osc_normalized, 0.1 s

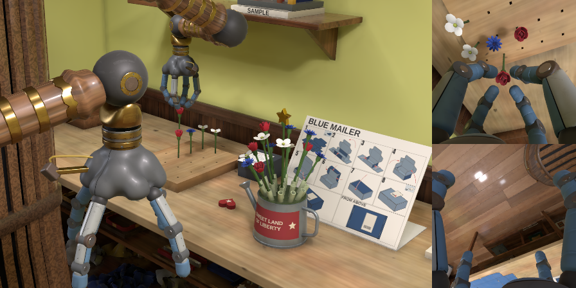R 497 -232 327, 0 0 -100, 0 100 0, 195, tips 0 -110 179, 109 0 179, 0 109 179, -109 0 179. L -104 869 220, -1 0 -100, 22 -97 -1, 35, tips 0 27 179, 28 0 178, 0 -27 179, -27 0 179. Camera 1037 -911 816, -46 82 -34, 87 49 2

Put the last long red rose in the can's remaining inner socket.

[0.000, 0.000, 0.000, 0.000, 0.000, 0.000, -1.00, 0.000, 0.000, 0.000, 0.000, 0.000, 0.000, 0.000, 0.000, 0.000, 0.000, 0.000, 0.000, -0.006, 0.003, -0.084, 0.005, 0.003, 0.001, 0.68, 0.000, -0.010, 0.000, -0.007, 0.000, -0.003, 0.000, 0.009, -0.003, 0.009, 0.000, -0.003]
